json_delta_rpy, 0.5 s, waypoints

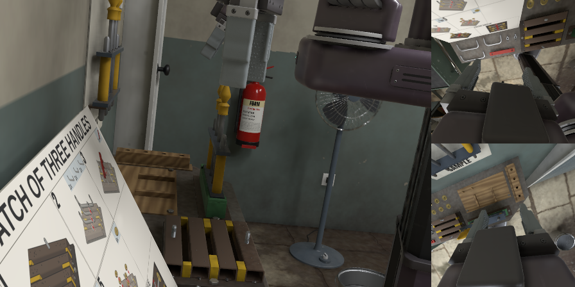R 400 -197 324, 42 9 -90, 20 -98 0, 70. L 165 408 337, 1 0 -100, 0 -100 0, 94. Camera 33 987 386, 25 -94 -23, -95 -29 13

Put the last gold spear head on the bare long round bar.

{"right": {"position": {"x": 2.4, "y": -3.3, "z": 1.0}, "rotation": {"roll": 0.1, "pitch": 0.2, "yaw": 0.1}}, "left": {"position": {"x": -0.6, "y": 0.5, "z": -0.1}, "rotation": {"roll": -0.2, "pitch": 0.6, "yaw": 0.0}}}
